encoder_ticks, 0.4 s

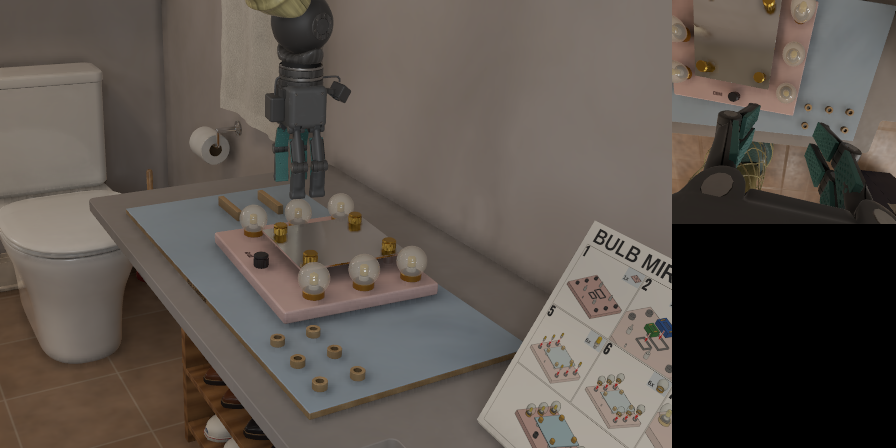R joints 163 24 -8 115 -29 -46 25, 614 -431 237, 0 0 -100, -35 -94 1, 70. Torso joints 568. Camera -125 -1363 652, 61 70 -38, 76 -65 4
3899,2322,1951,3360,1723,1519,2330,70,568

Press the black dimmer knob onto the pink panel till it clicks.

done
